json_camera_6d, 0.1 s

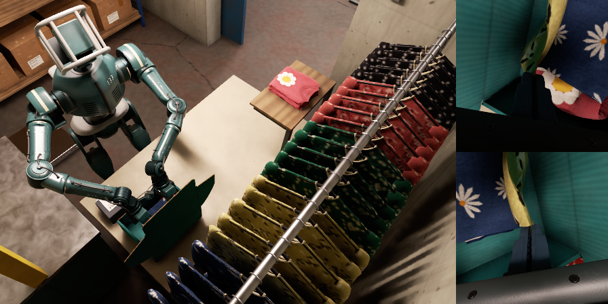R -321 310 1413, 41 67 62, 67 25 -70, 2. L -242 234 1466, 26 80 54, -68 -25 69, 3. Base. Camera 1501, 3 -54 -84
{"right": {"position": [-0.321, 0.310, 1.413], "rotation": [0.624, -0.701, 0.347, 0.668, 0.248, -0.701], "gripper": 0.002}, "left": {"position": [-0.242, 0.234, 1.466], "rotation": [-0.686, 0.546, -0.481, -0.680, -0.245, 0.691], "gripper": 0.003}, "base": [0.000, 0.000, 0.000]}

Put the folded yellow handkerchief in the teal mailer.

{"right": {"position": [-0.335, 0.306, 1.431], "rotation": [0.624, -0.701, 0.347, 0.669, 0.250, -0.700], "gripper": 0.006}, "left": {"position": [-0.256, 0.231, 1.484], "rotation": [-0.686, 0.547, -0.480, -0.680, -0.246, 0.691], "gripper": 0.006}, "base": [0.000, 0.000, 0.000]}
